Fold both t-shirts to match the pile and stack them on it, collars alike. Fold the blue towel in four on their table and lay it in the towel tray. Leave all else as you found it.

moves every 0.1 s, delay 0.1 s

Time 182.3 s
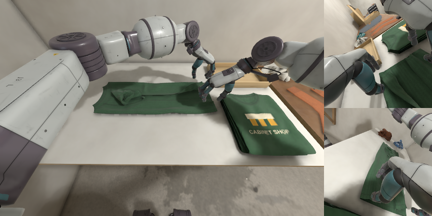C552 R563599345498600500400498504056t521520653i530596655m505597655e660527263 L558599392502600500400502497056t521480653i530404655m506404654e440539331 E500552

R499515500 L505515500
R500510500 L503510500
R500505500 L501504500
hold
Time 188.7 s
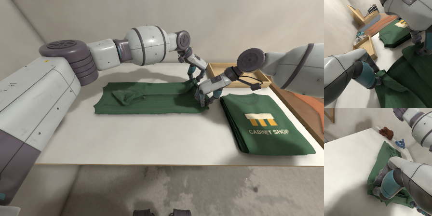C552 R552605343499600500400499504003t521535653i530558653m506558653e657528270 L549604390504600501400504497003t520457653i528433655m505434655e428541330 E500552

R486483500 L487483500499500497500
R485483500500500498500 L486484500500500497500
R485484500500500497500 L485485500500500497500
R487487500 L486487500
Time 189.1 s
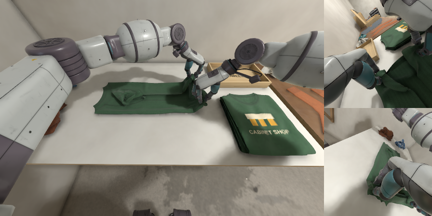C552 R547597344502600500400502505003t521535653i530558653m506558653e654524274 L544596390508600501400508497003t520457653i528433655m505434655e421540329 E500552

R489492500 L489492500e490496498
R494495500500500499500 L494495500500500499500e493494499
Le496499499
hold
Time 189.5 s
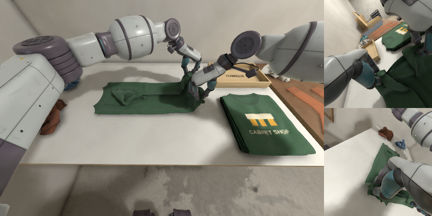C552 R543594344505600500400505504003t521535653i530558653m506558653e653522276 L540593390510600500401510497003t520457653i528433655m505434655e418539328 E500552

hold
hold
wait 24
R498499500 L499499501
R497497500 L497497501
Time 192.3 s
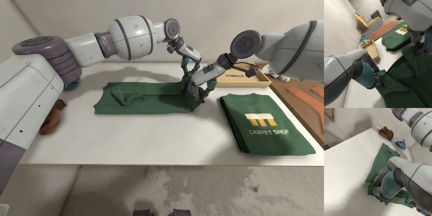C552 R543594344504600500400504504003t521535653i530558653m506558653e653522276 L540593390510600500401510497003t520457653i528433655m505434655e418539328 E500552

R494495500 L494495500500500499500
R491493500500500499500 L491493500
R487490500500500498500 L488490500500500498500
R485487500500500498500e491489512 L485487501
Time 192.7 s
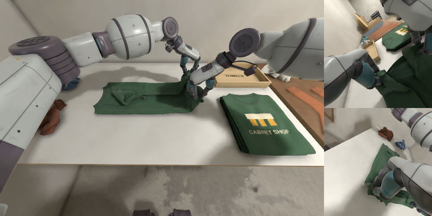C552 R540592344505600500400505504003t521535653i530558653m506558653e651521279 L537591390511599500401511497003t520457653i528433655m505434655e414539327 E500552

R482484500500500498500 L481486501499500498500
R478482500500500498500 L478484500499500497500
R474482499500500497500e483485519 L474484500500500497500e476496493
R470481500500500497500e480481521 L472482501500500497500
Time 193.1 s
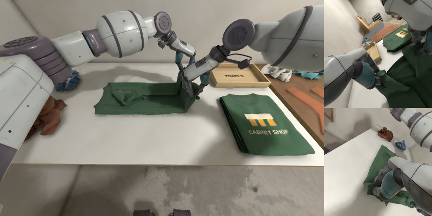C552 R532586344508600500400508504003t521535653i530558653m506558653e645516285 L529585390514599500401514497003t520457653i528433655m505434655e406538325 E500552

R469482500500500497500e478483522 L470482501500500497500
R468483500500500497500e475482523 L470484501499500497500
R468487500500500497500 L469488501499500497500
R467490500500500497500 L469490501500500497500
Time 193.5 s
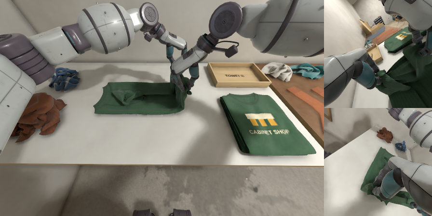C552 R520578344513599500401513504003t521535653i530558653m506558653e636507294 L517578391518598500402518497003t520457653i528433655m505434655e396537321 E500552

R466493500500500497500 L468493501500500496500
R465493500500499497500e469485523 L468493501499500496500e476503487
R464494500500499497500e467483522 L466495501499500497500
R463494500501500497500 L467494501500500497500
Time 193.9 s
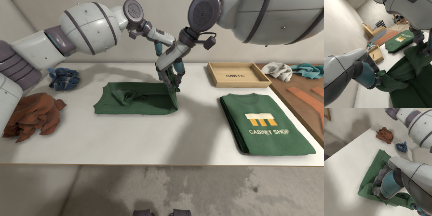C552 R506575344517598499402517504003t521535653i530558653m506558653e623502304 L504575391523597500403523497003t520457653i528433655m505434655e386538315 E500552

R463495499501500497500 L467495500500500497500
R463495499500500497500 L466496500500500497500
R463496500500500497500e462486518 L466496501499500497500m502514493
R462497500500500497500 L466498501499500497500
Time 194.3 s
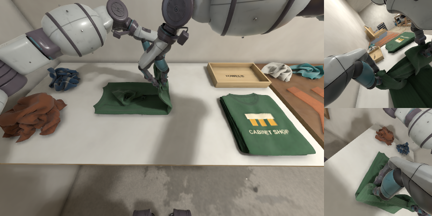C552 R491573344522598500403522504003t521535653i530558653m506558653e608497312 L490573391527596501404527497003t520457653i528433655m505434655e378541310 E500552

R463497500501500497500 L466497501500500496500e482502487
R463498499500500497500 L466498501500500496500i501526489
R464499500500500496500e459490513 L467499501500500496500
R464501500500500496500t504535487 L467501501500500496500
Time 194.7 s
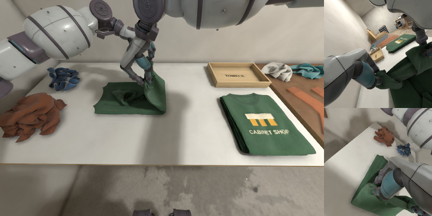C552 R477572344526597500404526504003t521535653i530558653m506557653e596494317 L478571391532595500405532497003t520457653i528433655m505434655e372542305 E500552

R464503500501500496500 L467504501499500496500t506464485i500527488m502515493
R464506500501500495500e457495510 L466508501499500496500
R465511500501500495500e454496509 L467512501500500495500t505463485
R465514500500500495500e455499508 L466514501500500495500
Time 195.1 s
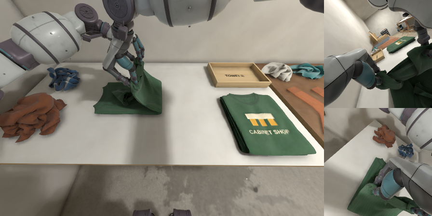C552 R461573344534594500406534504003t521535653i530558653m506557653e573491323 L463573391538592500408538497003t521457653i530434656m504435656e364547298 E500552

R465517500500500495500e455505508 L467517501500500495500t505462484m503515492
R465518501501500495500e454505506 L468518501500500495500i498527488
R467520500501500495500e455508505 L469520501500500495500
R468519500501500495500e457508503 L470520501499500495500
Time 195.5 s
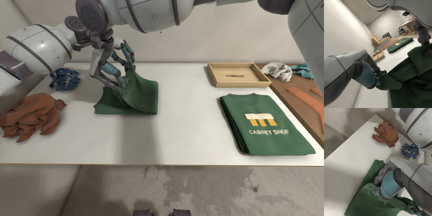C552 R447580344541591499409541504003t521535653i530558653m506557653e555494326 L450580392545589500411545497003t521457654i530434656m506434656e360553293 E500552

R470520500500500495500e457510502 L471520501499500495500
R471521500500500495500e461519503 L472521501500500495500
R473523500501500496500e467534506 L474522501500500495500
R475523500501500496500e472541506 L476523501500500495500
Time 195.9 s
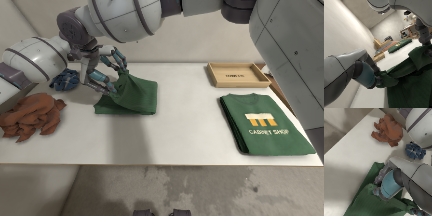C552 R435589344547588499412547504003t521535653i530558653m506557653e539502328 L438589392552586500414552497003t521457654i530434656m506434656e359558289 E500552

R478524500501499496500e474542504 L479524501500500496500e499508497
R480521501501500496500e476537502 L481521501500500496500e501509497
R484520500501500497500e479534500 L484518500500500497500e504516499
R486517500500500497500e483530499 L487517500500500498500e506519498
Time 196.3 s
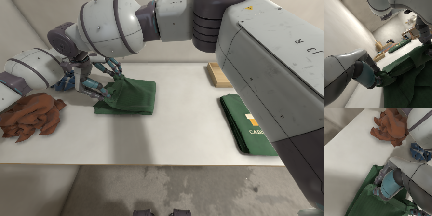C552 R426598344552585499415552504003t521535653i530558653m506557653e528518328 L430597392557582500418557497003t521457654i530434656m506434656e359563287 E500552

R490515500e487525499 L490515500500500498500
R492511500501500498500e490519498 L493511501
R495507500e494516499 L495508500500500499500
R496504499e496512499 L497503500
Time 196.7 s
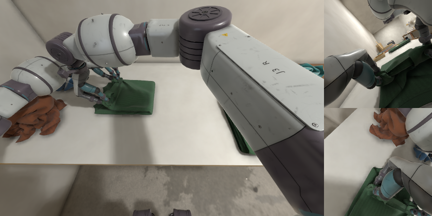C552 R422604344555584499417555504003t521535653i530558653m506557653e524528328 L426603392559581500419559497003t521457654i530434656m506434656e361567287 E500552

Re500507500
hold
L500501500
hold
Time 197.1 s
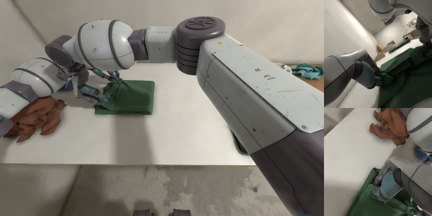C552 R421605344555584500417555504003t521535653i530558653m506557653e523529328 L425604392559580500420559497003t521457654i530434656m506434656e361567287 E500552

R500500500
hold
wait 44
R502502500e501506501 L502502500
R504504500e505512501 L503504500
